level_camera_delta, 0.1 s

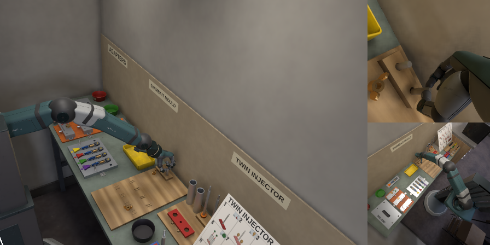R 42 1014 1044, 26 93 -27, 73 0 68, 1, tips 18 34 106, 19 56 108, 7 44 67. Base. Camera 1069, 7 57 82, 99 -12 0

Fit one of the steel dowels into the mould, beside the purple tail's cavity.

R499489500500500500499t500502499i501496499m500500500 B500500500
